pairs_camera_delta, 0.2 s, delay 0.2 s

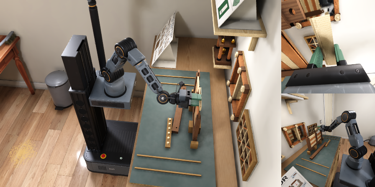R 309 36 1381, 99 8 -12, -3 -70 -72, 35. Base. Camera 1322, -3 -70 -72

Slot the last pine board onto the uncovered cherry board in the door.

position x=+0 y=+7 z=+6 grip=-8 | base forward=+0 left=+0 turn_left=+0.0
